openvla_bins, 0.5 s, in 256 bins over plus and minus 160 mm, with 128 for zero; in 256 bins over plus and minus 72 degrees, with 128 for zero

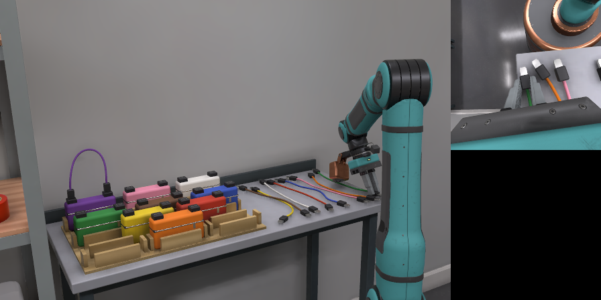R 511 140 1762, 29 95 -12, -81 18 -56, 19. Base. Camera 645, -3 -96 -27

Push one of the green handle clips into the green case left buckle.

116 51 135 138 112 139 0 128 128 128
